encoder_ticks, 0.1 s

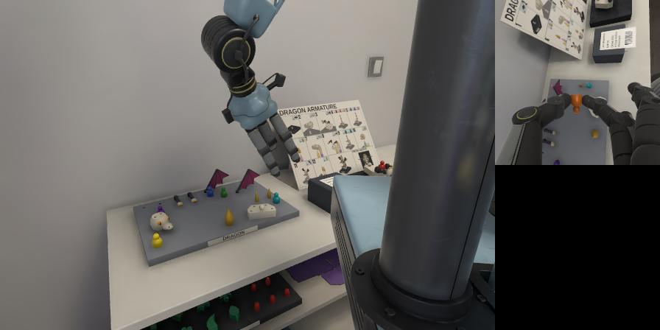R joints -22 24 44 129 107 -55 84, 454 376 228, 57 -15 -81, -70 -62 -37, 17, tips 0 -23 176, 30 97 175, 0 17 178, -30 97 175. Torso joints 515. Camera -233 291 409, 93 17 -34, 17 -98 -4
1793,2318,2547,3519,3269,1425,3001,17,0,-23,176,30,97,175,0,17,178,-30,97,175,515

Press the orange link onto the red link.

1885,2256,2531,3557,3229,1549,3008,2,0,-18,174,30,97,175,0,9,175,-30,96,175,515
